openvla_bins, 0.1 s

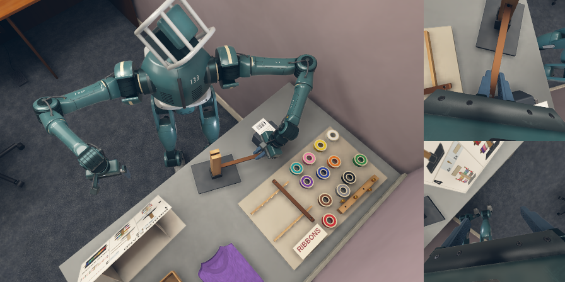R -384 143 1095, 1 41 91, -98 17 -6, 110. L 201 62 1252, -47 48 74, -28 -88 39, 16. Base. Camera 1274, -1 -41 -91

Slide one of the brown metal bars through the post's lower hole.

128 128 128 128 128 128 255 123 129 128 128 128 128 20 128 128 128
